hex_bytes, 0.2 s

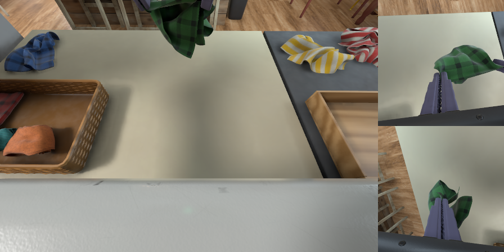R 44 158 430, -12 89 43, -31 38 -87, 2. L -109 161 433, 35 89 28, 94 -34 -9, 3. Base. Head 0 60. Camera 1144, 0 87 50, 100 0 0

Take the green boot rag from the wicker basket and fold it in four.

7BE7117317DE8736DCFFF8D48517107C7839829F4C800800800800800
